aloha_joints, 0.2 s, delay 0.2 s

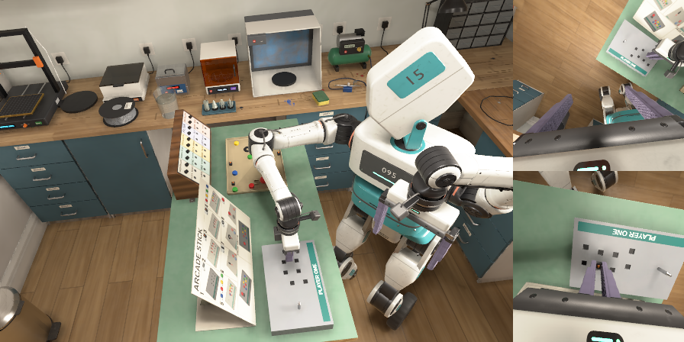R joints 96 32 -93 96 -85 90 -77, 469 -128 899, -1 0 -100, 63 78 -1, 13. L joints 157 23 -127 77 -34 104 -140, 404 176 1224, 0 0 -100, 0 -100 0, 128. Torso joints 305. Base. Camera 924 288 1951, -45 -53 -72, -71 70 -7
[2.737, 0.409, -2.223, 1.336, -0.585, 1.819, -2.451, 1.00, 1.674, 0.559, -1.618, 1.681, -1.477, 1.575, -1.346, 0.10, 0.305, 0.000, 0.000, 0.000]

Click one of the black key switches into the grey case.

[2.737, 0.409, -2.222, 1.336, -0.584, 1.819, -2.450, 1.00, 1.652, 0.320, -1.623, 1.367, -1.492, 1.558, -1.423, 0.00, 0.306, 0.000, 0.000, 0.000]
